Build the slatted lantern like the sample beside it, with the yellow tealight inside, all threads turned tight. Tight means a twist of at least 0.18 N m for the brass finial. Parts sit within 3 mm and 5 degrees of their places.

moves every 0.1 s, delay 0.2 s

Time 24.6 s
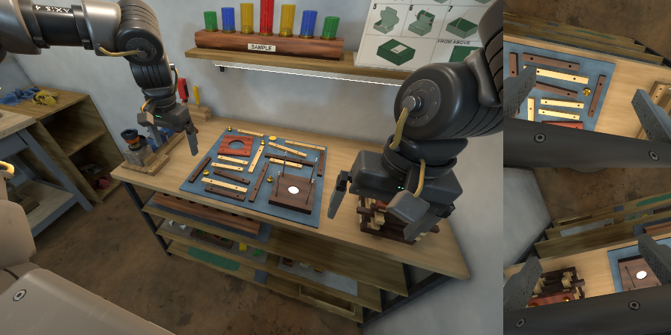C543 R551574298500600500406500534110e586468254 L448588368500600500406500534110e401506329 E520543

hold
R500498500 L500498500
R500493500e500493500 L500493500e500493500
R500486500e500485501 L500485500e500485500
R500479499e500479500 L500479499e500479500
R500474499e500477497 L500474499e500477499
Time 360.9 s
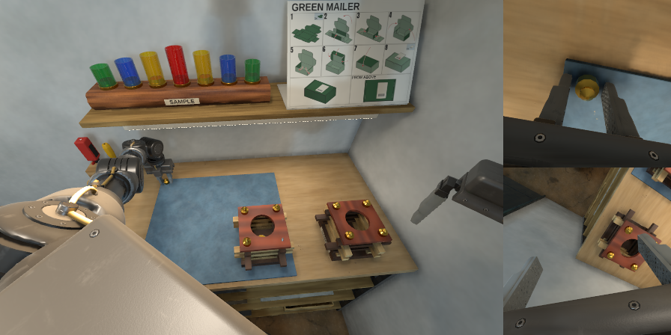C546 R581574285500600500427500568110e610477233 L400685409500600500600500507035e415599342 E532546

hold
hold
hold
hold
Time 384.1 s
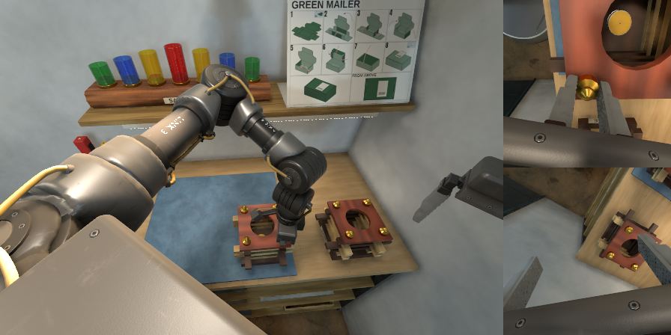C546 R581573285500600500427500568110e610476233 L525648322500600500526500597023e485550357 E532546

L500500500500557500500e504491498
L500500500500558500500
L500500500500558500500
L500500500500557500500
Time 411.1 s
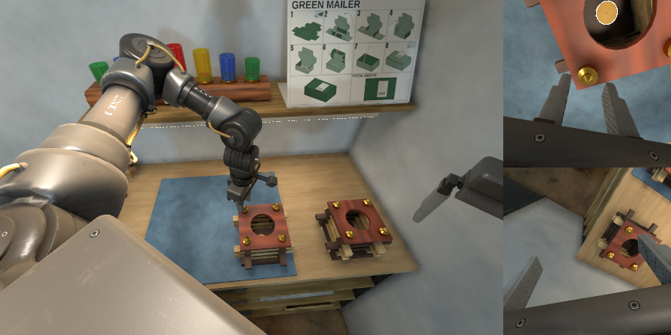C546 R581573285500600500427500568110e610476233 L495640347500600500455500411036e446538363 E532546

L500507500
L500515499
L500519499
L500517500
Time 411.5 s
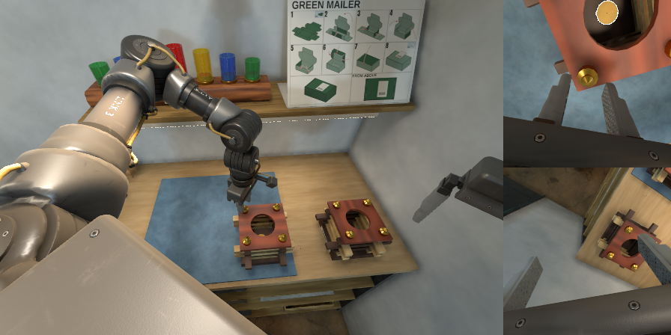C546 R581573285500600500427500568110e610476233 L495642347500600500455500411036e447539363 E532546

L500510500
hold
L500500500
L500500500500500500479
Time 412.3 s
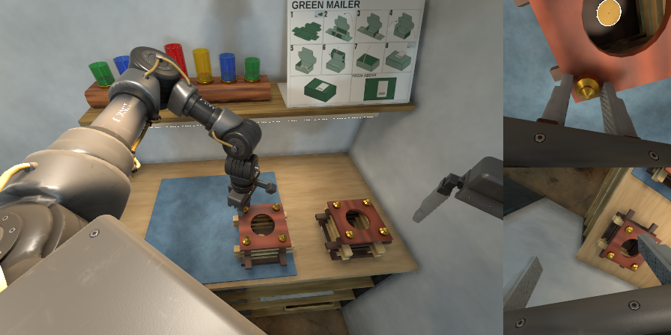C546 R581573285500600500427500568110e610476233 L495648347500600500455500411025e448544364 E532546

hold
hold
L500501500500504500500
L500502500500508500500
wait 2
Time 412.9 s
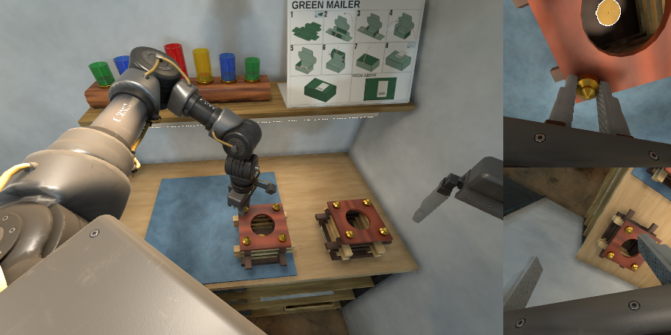C546 R581573285500600500427500568110e610476233 L495648347500600500453500412023e448544364 E532546

hold
L500502499500506500500
L500502499500509500500
hold
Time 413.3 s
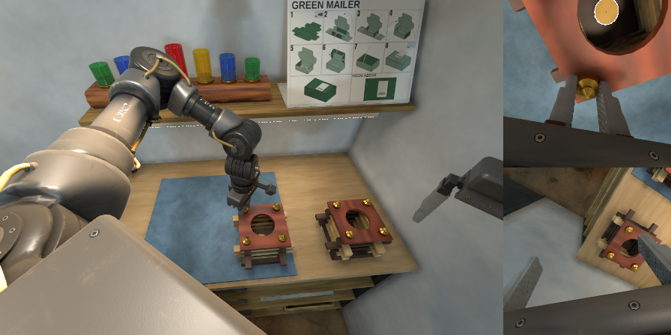C546 R581573285500600500427500568110e610476233 L495648347500600500450500413023e448544364 E532546

hold
hold
L500500500500500500500
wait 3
L500500500500500500513
hold
hold
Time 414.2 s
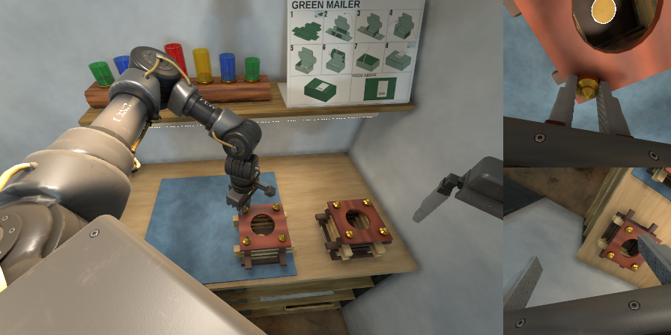C546 R581573285500600500427500568110e610476233 L495648347500600500444500417023e448544364 E532546

hold
L500496500500501500500
L500488499500502500500
L501482491
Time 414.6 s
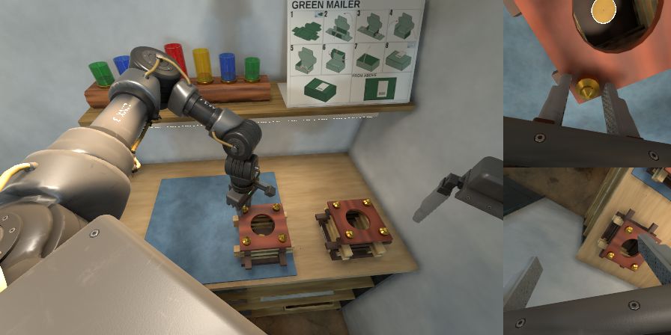C546 R581573285500600500427500568110e610476233 L495648347500600500444500417036e448544364 E532546

L502482473500502500500
L504486457
L505493448500502501500
L506498449500503501500e543500497
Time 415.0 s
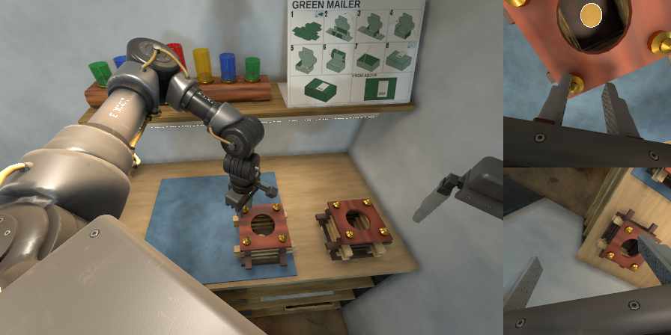C546 R581573285500600500427500568110e610476233 L496641339500600500442500419036e449540363 E532546

L504500460e537502496
L502500474499501500500e524502496
L500500489e508500499
hold
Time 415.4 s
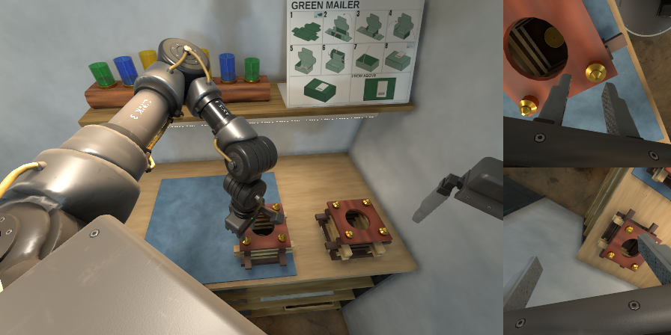C546 R581573285500600500427500568110e610476233 L497640322500600501439500420036e464540362 E532546

hold
hold
hold
hold
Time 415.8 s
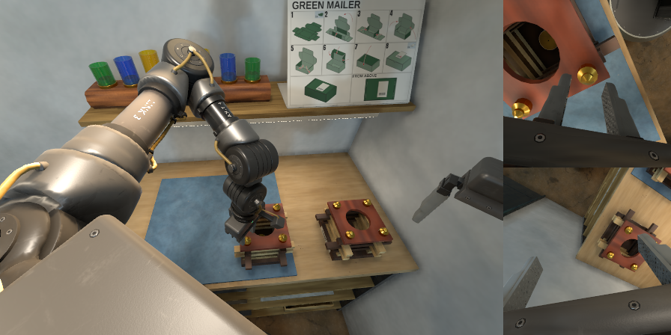C546 R581573285500600500427500568110e610476233 L498640319500600500439500420036e467540362 E532546

L501500499
L502500499
hold
hold
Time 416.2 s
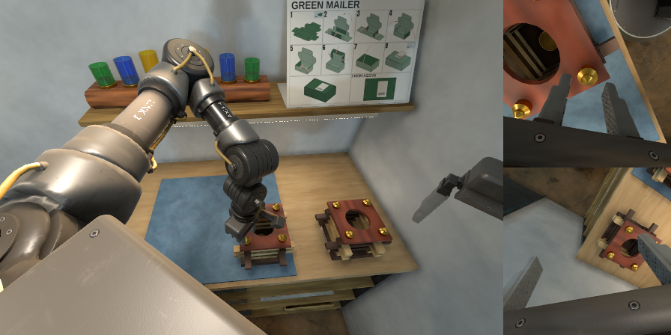C546 R581573285500600500427500568110e610476233 L498640319500600500439500421036e466540362 E532546

hold
L499507499
L498515499
L498519500
L499517500
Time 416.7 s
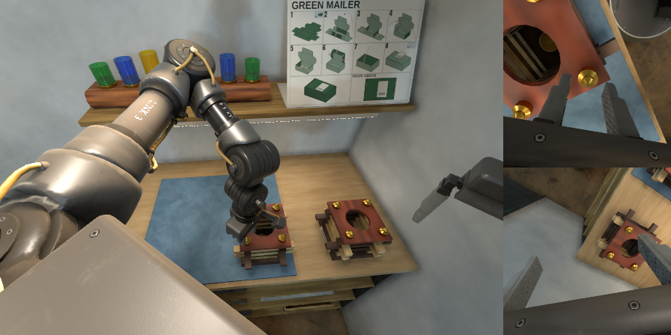C546 R581573285500600500427500568110e610476233 L498641319500600500439500420036e467541362 E532546

L500511500
hold
hold
L500499500500500500479
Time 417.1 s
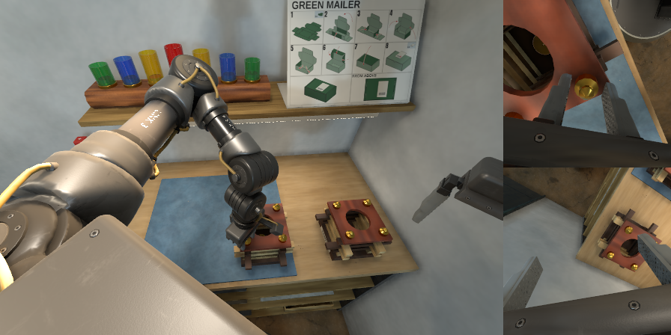C546 R581573285500600500427500568110e610476233 L498648319500600500439500421036e467548362 E532546

hold
L500500500
hold
L500501500500501500500
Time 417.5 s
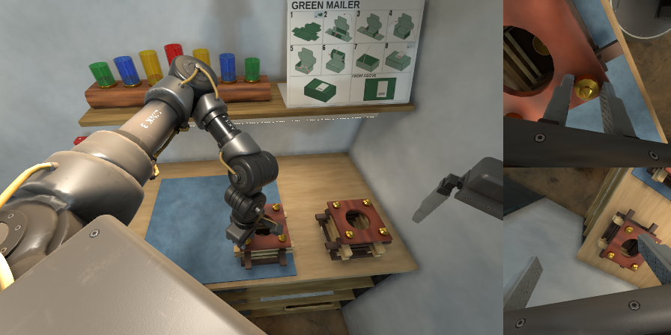C546 R581573285500600500427500568110e610476233 L498648319500600500439500421024e467548362 E532546

L500502500500504500500
L500503500500508500500
L500503500500507500500
hold
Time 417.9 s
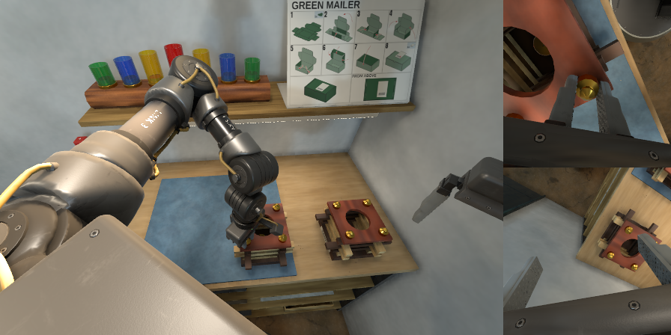C546 R581573285500600500427500568110e610476233 L498648319500600500438500422023e467548362 E532546

hold
L500503500500505500500
L500503500500507500500
L500503500500506500500
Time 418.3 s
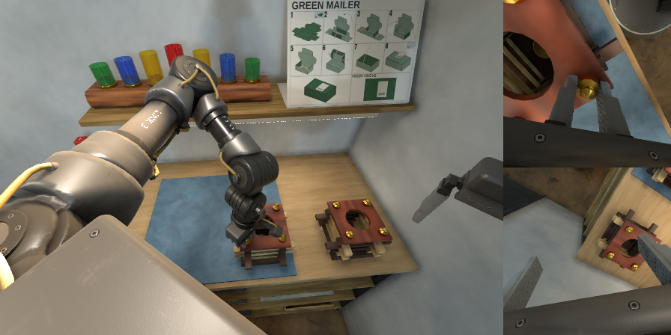C546 R581573285500600500427500568110e610476233 L498648319500600500434500425023e467548362 E532546

hold
hold
L500500500500500500500
hold
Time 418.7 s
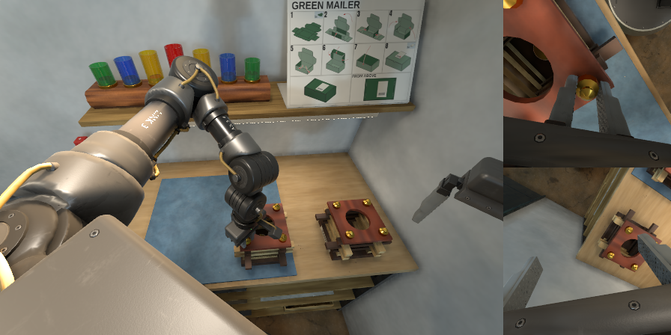C546 R581573285500600500427500568110e610476233 L498648319500600500430500429023e467548362 E532546

hold
hold
L500500500500500500512
hold
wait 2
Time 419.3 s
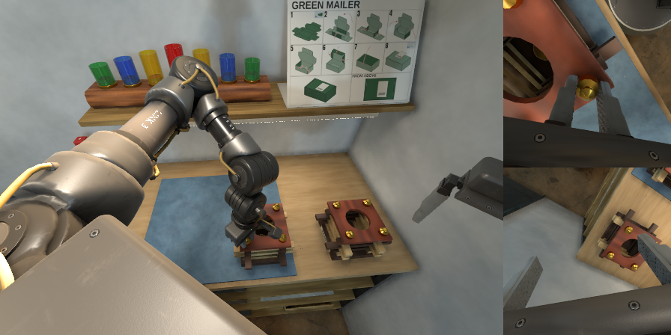C546 R581573285500600500427500568110e610476233 L498648319500600500430500429023e467548362 E532546

L500500500500500500524
L498494501
L494486503500499500500
L480484511500493500500
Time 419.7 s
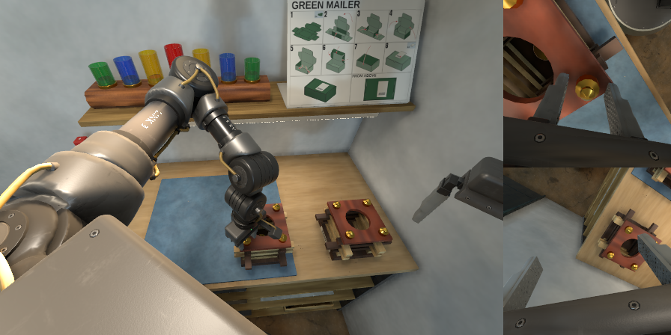C546 R581573285500600500427500568110e610476233 L498648319500600500430500429049e467548362 E532546

L464486520500486500500
L454490526500482500500
L452493528500481500500e426492497
L451494528500481500500e422493491
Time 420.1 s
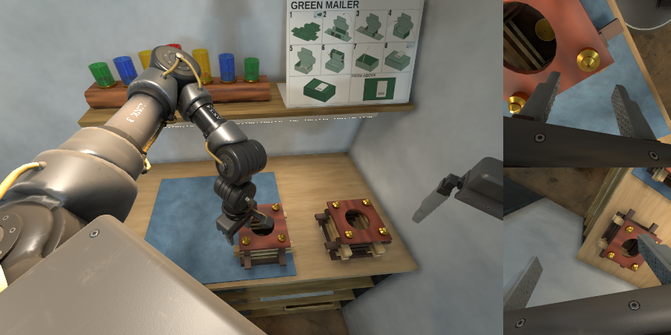C546 R581573285500600500427500568110e609476233 L489642324500600500437500422059e454543364 E532546

L454494527500481500500e422502484
L462495522500484500500e436505482
L472497515500489501500e457506485
L486497509501494501500e479502492
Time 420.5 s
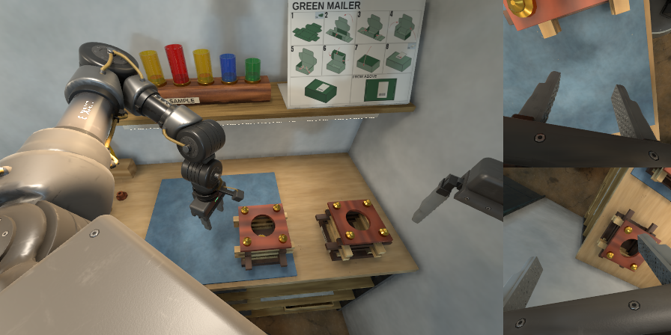C546 R581573285500600500427500568110e611477233 L470640335501600500461500408059e423541360 E532546

L495499504e493501497
L500499501e500499500
Le501499501
hold
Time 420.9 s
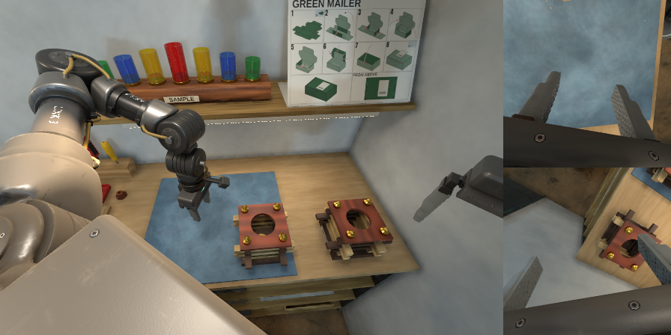C546 R581572285500600500427500568110e610476232 L462637340500600500471500404059e410542355 E532546

hold
hold
hold
hold
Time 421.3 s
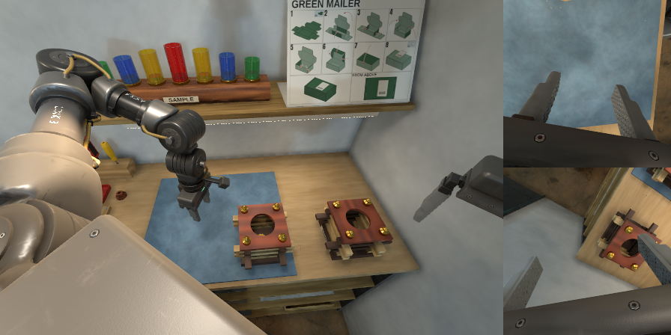C546 R581572285500600500427500568110e610476233 L462638340500600500471500404059e410542356 E532546

hold
hold
hold
hold
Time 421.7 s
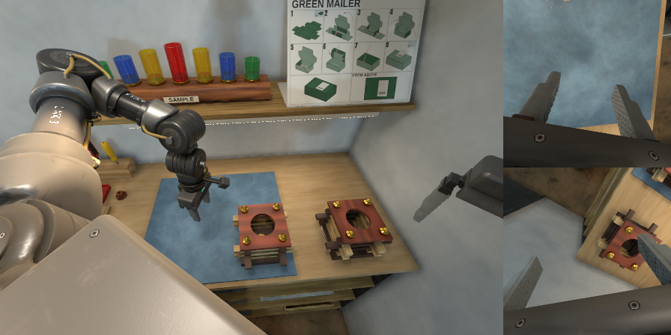C546 R581572285500600500427500568110e610476233 L462638340500600500471500404059e410542355 E532546

hold
hold
hold
hold
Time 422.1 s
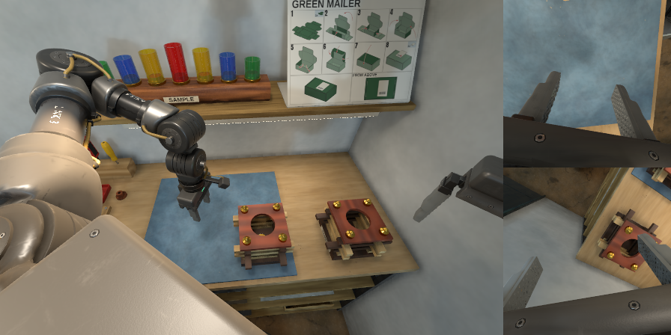C546 R581572285500600500427500568110e610476233 L462638340500600500471500404059e411542355 E532546

hold
hold
hold
hold
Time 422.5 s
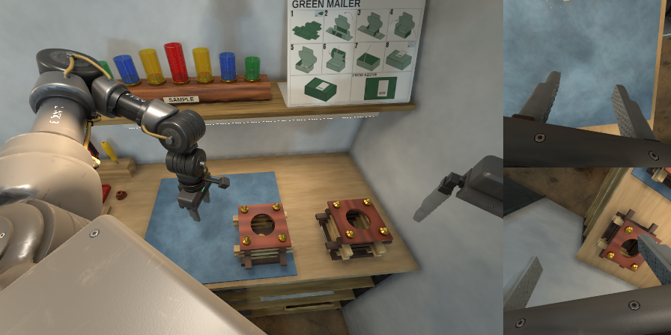C546 R581572285500600500427500568110e610476233 L462638340500600500471500404059e411542355 E532546

done
